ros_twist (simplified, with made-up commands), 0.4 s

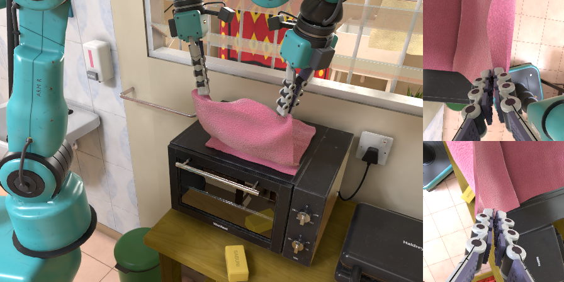R 194 -650 467, 20 14 -97, 62 -78 1, 3. L 260 -467 467, -14 -20 -97, -99 2 14, 3. Camera -456 -592 784, 84 12 -54, 15 -99 1

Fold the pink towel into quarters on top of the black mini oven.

right_twist: {linear: {x: -0.179, y: 0.065, z: -0.142}, angular: {x: -0.03, y: 0.05, z: 0.03}}
right_gripper: {position: 0.000}
left_twist: {linear: {x: -0.176, y: 0.068, z: -0.143}, angular: {x: 0.13, y: 0.20, z: -0.03}}
left_gripper: {position: 0.001}
